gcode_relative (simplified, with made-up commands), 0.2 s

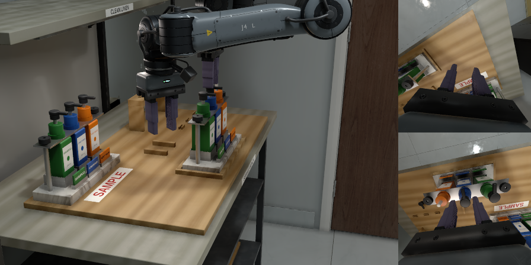R 238 -28 231, 1 1 -100, -1 100 1, 38. L 262 273 201, 0 0 -100, 62 79 0, 37. Base. Camera -142 1289 580, 28 -90 -34, -95 -30 0

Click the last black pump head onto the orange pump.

T1 G91 G1 X9.3 Y-33.3 Z10.0 A-0.1 B0.4 C0.5 S38.0
